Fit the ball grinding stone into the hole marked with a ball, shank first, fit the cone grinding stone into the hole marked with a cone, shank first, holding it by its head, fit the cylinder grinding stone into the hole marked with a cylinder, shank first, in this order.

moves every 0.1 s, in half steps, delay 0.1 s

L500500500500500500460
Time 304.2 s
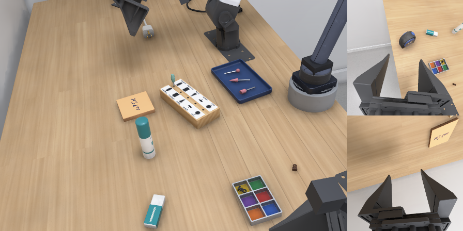C541 R461604453448582476523486404075 L515604300431572512515497599075

R498500509500504500500 L491498508497508496460
R492500524500512500500 L477498519494522489460
R489500547500522500500 L456492535488540482500
R485500570500530500500 L435488553483558475500
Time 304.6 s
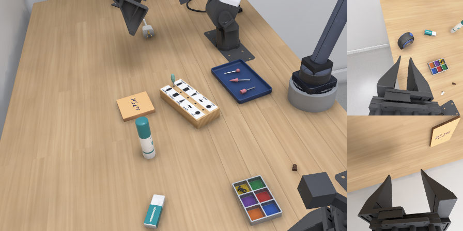C541 R460604454448582478520486403075 L513603302433573516521498598022

R485498580500536500500 L419486577476572472500
R487498582500536500500 L411488597472580471500
R491498571500532500500 L410492613470582473500
R497498558500526500500 L416498624469582475500
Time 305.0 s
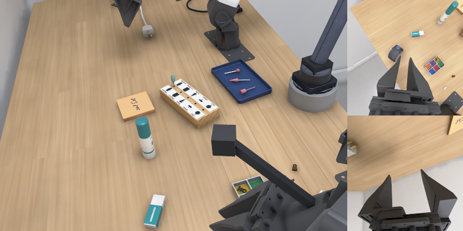C541 R458604466444582488502487401075 L498599314449581530555503584022

R500500541 L430504632467578478500
R501500524500510500500 L441510640466576482500
L455514645466574484500
L467514647467572488500
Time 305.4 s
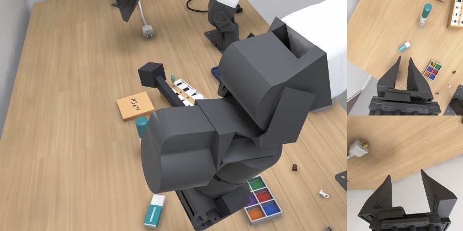C541 R457604473443582494492487401075 L485598335469588535585508553022

L478516649468570490500
L488518651468568492500
L500522651468568494500
L512524648469566496500
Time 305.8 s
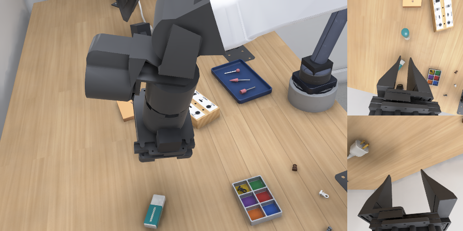C541 R457604473443582494492487401075 L479599363485594531598511513022

L524528648469566498500
L536530646469564500500
L548532644469562500500
L557534640470562502500
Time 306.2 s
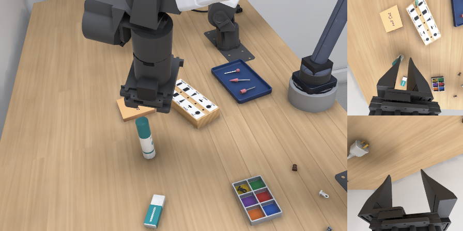C541 R457604473443582494492487401075 L481601384492597524598512483022

L566536634472560503500
L577536626472560503500
L586538618473558505500
L596540616473558507500
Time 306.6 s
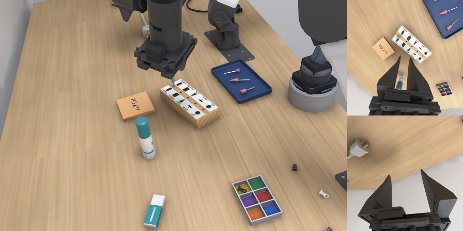C541 R457604473443582494492487401075 L491606407496599515587511453022

L604544608473558507500
L609548599473556507500
L606548584475552507500
L599546569479546506500
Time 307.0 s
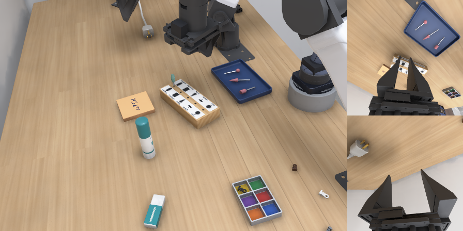C541 R457604473443582494492487401075 L506611427495600506569508428022

L586544547481538506500
L573544529482530503500
L556540514484522501500
L535532501
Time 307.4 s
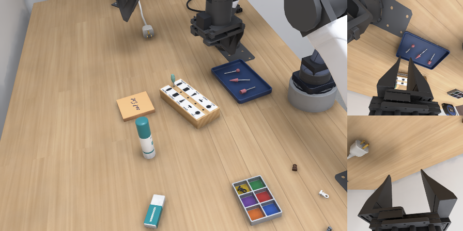C541 R457604473443582494492487401075 L520618436494600500554503416022

L518520497492508502500
L507512493
hold
hold
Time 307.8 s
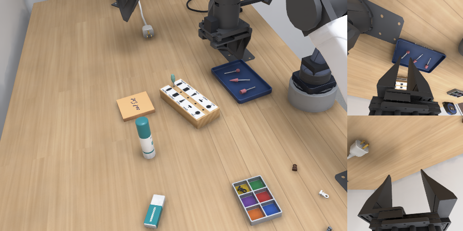C541 R457604473443582494492487401075 L524621436494600496551499414022

hold
hold
L492508500497512507500
L489518496494522511500
L489528494490528514500
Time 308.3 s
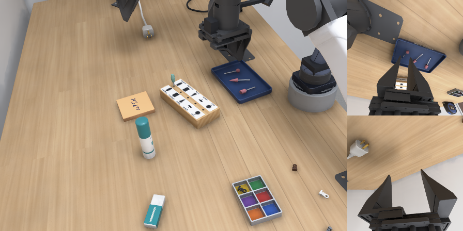C541 R457604473443582494492487401075 L524622435493600495549499413022

L489536494490528514500
L493538495492522512500
L493536497494516509500
L494530499
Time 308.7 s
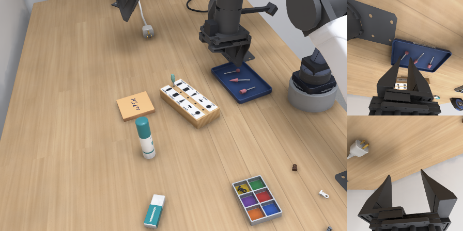C541 R457604473443582494492487401075 L523626434488599492540497408022

L494524501499506504500
L494518499498504502500
L496514499
hold
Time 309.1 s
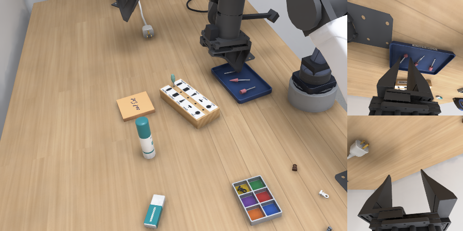C541 R457604473443582494492487401075 L523629434486599491537496407022

hold
hold
L496504501
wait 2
L498506500
L498508502
hold
L498508500
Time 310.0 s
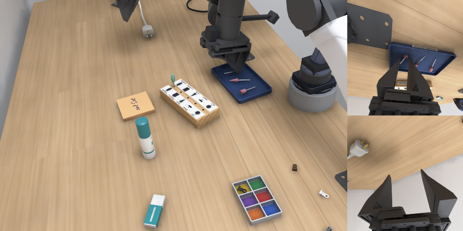C541 R457604473443582494492487401075 L523629434486599491537496407022

L498508500498502502495
hold
L498506500
hold
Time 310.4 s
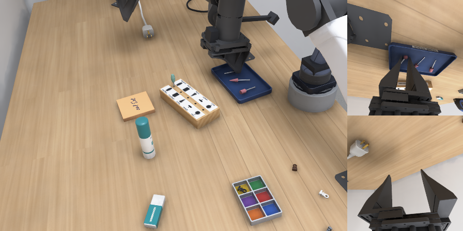C541 R457604473443582494492487401075 L523630434486599490537496407017

L498506500500502500496
hold
L498504500500502500487
hold
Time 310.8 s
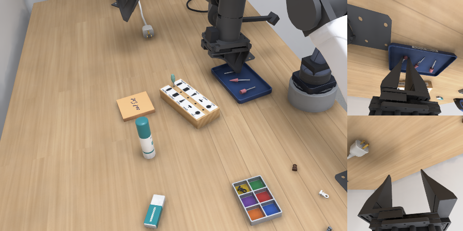C541 R457604473443582494492487401075 L523630434486599490537496407013

hold
hold
hold
hold
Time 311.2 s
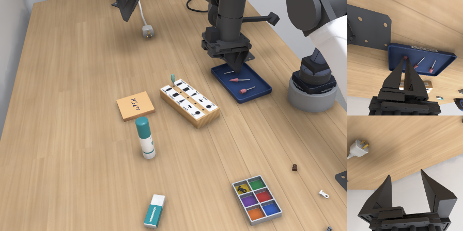C541 R457604473443582494492487401075 L523630434486599490537496407009

hold
L502484498500516498500
L503466495499534496500
L503456495503560495500
L505458493505584495500
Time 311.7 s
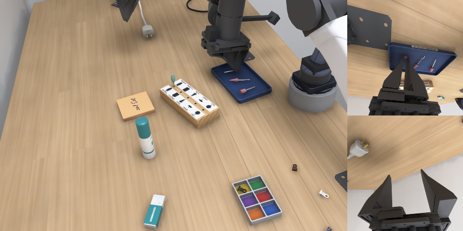C541 R457604473443582494492487401075 L523628434485599492531497405009

L502470489505602495500
L497478494508614498500
L489492498510618500500
L484500499511618504500
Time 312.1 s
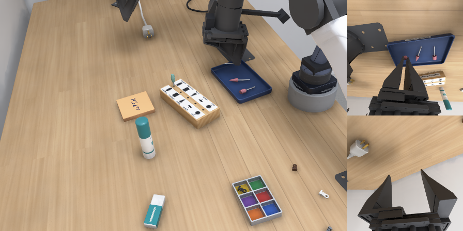C541 R457604473443582494492487401075 L523624433486599498497498400009

L480504500512612508500
L476506503512602510500
L475508507512588510500
L475510509512572510500
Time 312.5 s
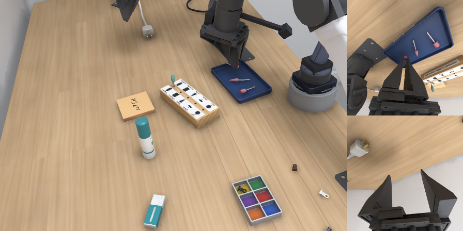C541 R457604473443582494492487401075 L522625431487599508450500414009

L481514508509554506500
L489516504507538505500
hold
hold
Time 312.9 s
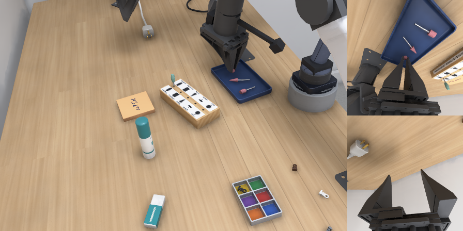C541 R457604473443582494492487401075 L520627431488598514427500431009

hold
L495496507504504501500
hold
hold
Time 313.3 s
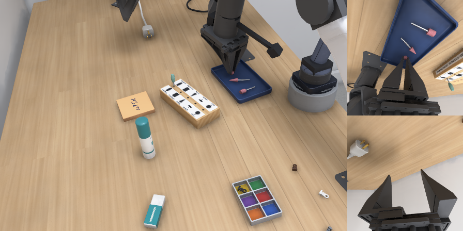C541 R457604473443582494492487401075 L519629431488598515424500435009

L499496504
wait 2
L499502506
L497506507
L497510507
L497512507
hold
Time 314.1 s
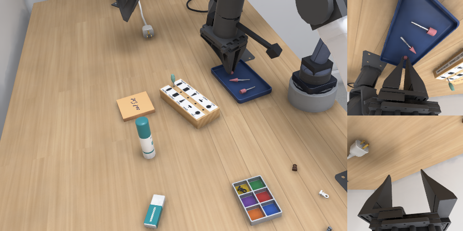C541 R457604473443582494492487401075 L519629431487598516424501435009

L499508504500502500514
hold
hold
hold
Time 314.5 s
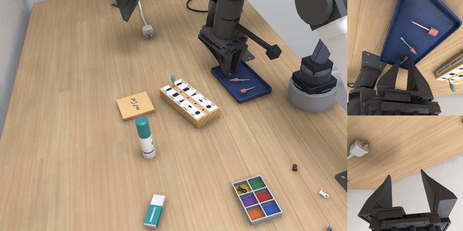C541 R457604473443582494492487401075 L519630431487598516424500435023

hold
hold
hold
hold
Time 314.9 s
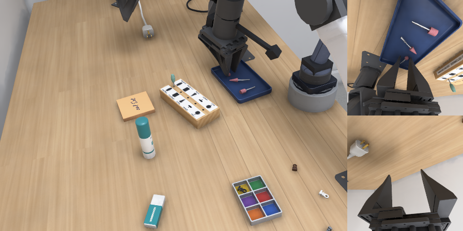C541 R457604473443582494492487401075 L519630431487598516424500435023

hold
hold
hold
L494496511511512502500
L490488520520524506500
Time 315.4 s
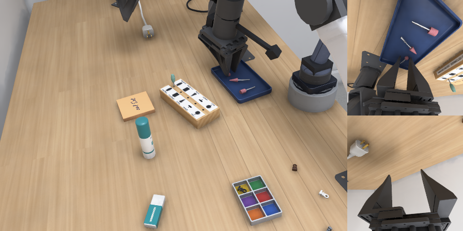C541 R457604473443582494492487401075 L519630431487598516424501435023

L489478527531538512500
L486466533540550517500
L486466533547556520500
L486472531547558522500
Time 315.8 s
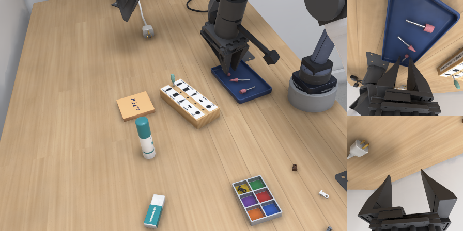C541 R457604473443582494492487401075 L519628431487596526416504446023

L489478527545554520500
L490484524540550517500
L492488522535542514500
L495490517529532511500
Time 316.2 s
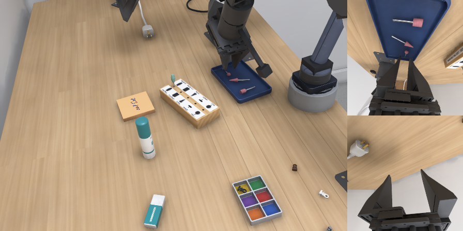C541 R457604473443582494492487401075 L518626431490588546405505469023

L498492513522524508500
L498492511
L498492511
hold
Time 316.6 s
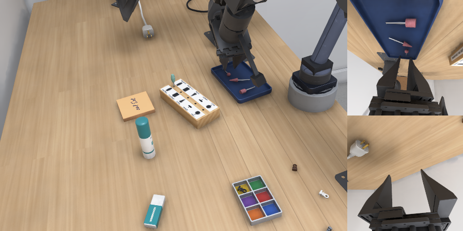C541 R457604473443582494492487401075 L519626432492585552403505477023

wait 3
L499494504502502502500
hold
hold
L497500505504502499500
L497506507506502499500
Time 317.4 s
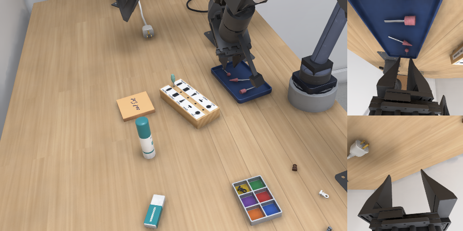C541 R457604473443582494492487401075 L518626432492584554402504479023

L497514507
L497520507
L497520507504502499500
L497518505
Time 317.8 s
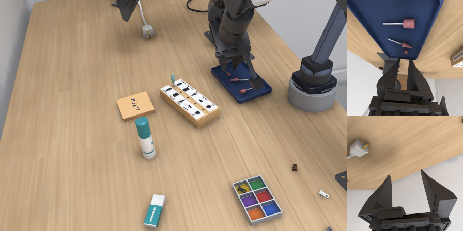C541 R457604473443582494492487401075 L518628432492583555402505479023

hold
L499508504
L499504504502502500500
hold
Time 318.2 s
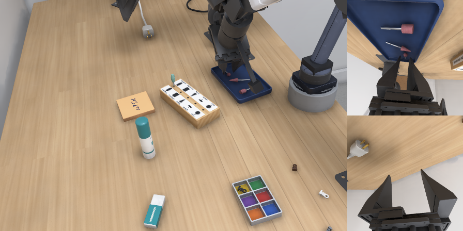C541 R457604473443582494492487401075 L518630432493583555403506478023

hold
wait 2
L501504506502504500500
L502506508
L502508508
